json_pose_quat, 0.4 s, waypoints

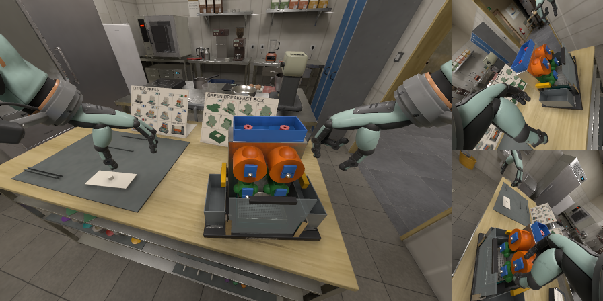R 365 -180 369, 0 0 -100, 71 70 0, 19, tips 13 17 104, 13 62 105, 5 37 62. L 378 197 357, -1 0 -100, -73 69 0, 62, tips 13 -2 104, 20 -75 105, 5 -79 105. Base. Camera 153 2 553, 78 3 -63, 3 -100 -1
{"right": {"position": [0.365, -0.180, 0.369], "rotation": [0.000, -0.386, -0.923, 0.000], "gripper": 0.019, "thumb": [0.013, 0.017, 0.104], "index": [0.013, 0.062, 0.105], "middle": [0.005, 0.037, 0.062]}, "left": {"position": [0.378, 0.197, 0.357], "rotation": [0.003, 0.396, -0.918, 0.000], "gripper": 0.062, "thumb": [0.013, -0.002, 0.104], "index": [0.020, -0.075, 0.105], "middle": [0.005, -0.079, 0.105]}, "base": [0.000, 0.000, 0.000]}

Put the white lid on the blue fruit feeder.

{"right": {"rotation": [0.000, -0.386, -0.923, 0.001], "middle": [0.006, 0.037, 0.063]}, "left": {"position": [0.422, 0.268, 0.312], "rotation": [0.002, 0.454, -0.891, -0.002], "gripper": 0.038, "thumb": [0.013, -0.015, 0.104], "index": [0.020, -0.062, 0.105], "middle": [0.005, -0.067, 0.105]}}
